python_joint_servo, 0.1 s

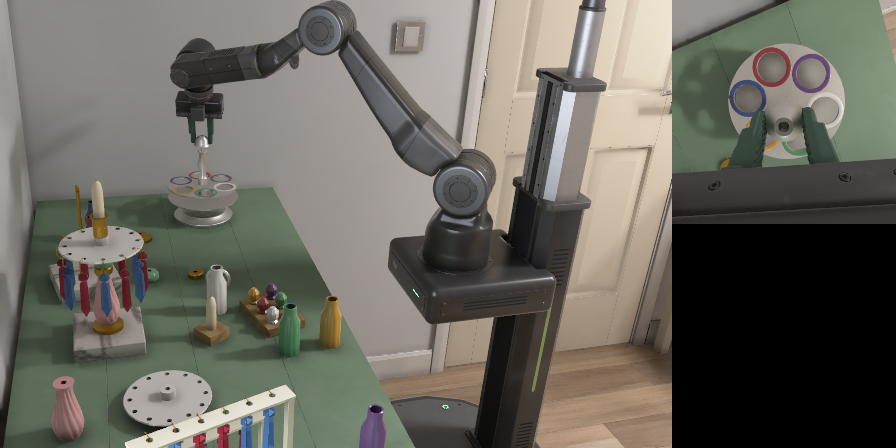R joints 36 55 49 -15 71 -105, 548 -497 219, -7 -25 -96, -96 28 -1, 32. Torso joints 450. Base. Camera 785 1353 867, -28 -86 -43, -96 29 6
arm.servo_j([0.624, 0.966, 0.855, -0.263, 1.236, -1.833])
arm.gripper.move(0.032)
torso.move(0.450)
base.move(0.000, 0.000, 0.000)

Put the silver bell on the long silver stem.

arm.servo_j([0.625, 0.982, 0.866, -0.263, 1.216, -1.828])
arm.gripper.move(0.001)
torso.move(0.448)
